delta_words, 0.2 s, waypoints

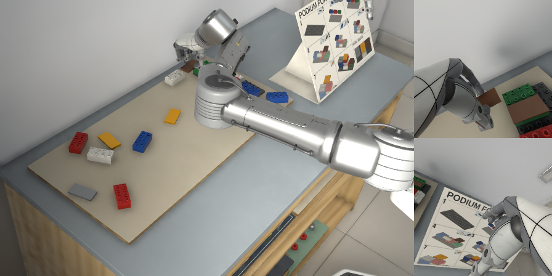R 491 680 1389, 0 100 0, -54 0 84, 104, tips 9 -10 133, 25 112 135, 7 113 135, -11 113 131. L 30 906 1363, 8 99 12, 82 1 -57, 13, tips 16 -30 122, 18 -71 124, 7 -48 68, -11 -47 60. Base. Camera 979, 6 66 75, 100 -9 0

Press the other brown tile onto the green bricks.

R right 0 L right 27 down 3 away 36 tipaway 1 cw 3 close 13t500492498i501508497m500500500r500501500 B500500500
